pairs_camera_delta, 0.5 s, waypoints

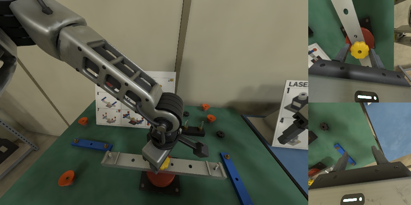R 434 124 303, 0 79 61, 92 24 -32, 70. L 23 183 327, 0 79 62, -62 48 -62, 60. Base. Head 5 38. Camera 454, 0 -79 -61

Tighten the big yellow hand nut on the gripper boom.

R: position x=+0 y=+0 z=+0 rotation rx=-0.1 ry=+0.0 rz=+0.1 | L: position x=+0 y=+0 z=+0 rotation rx=-0.1 ry=-0.8 rz=-0.6 grip=-25 | base forward=+0 left=+0 turn_left=+0.0
